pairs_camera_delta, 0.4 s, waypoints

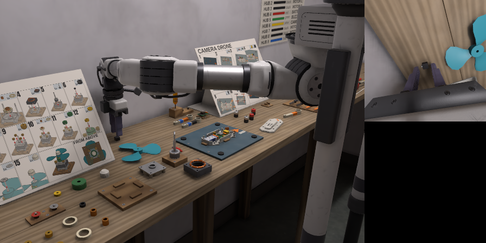R -228 32 1215, 1 93 36, 58 29 -77, 30. Base. Camera 504, 0 -93 -36

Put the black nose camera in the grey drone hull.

position x=-1 y=+15 z=+7 rotation rx=+0.0 ry=+0.0 rz=+0.0 | base forward=+0 left=+0 turn_left=+0.0
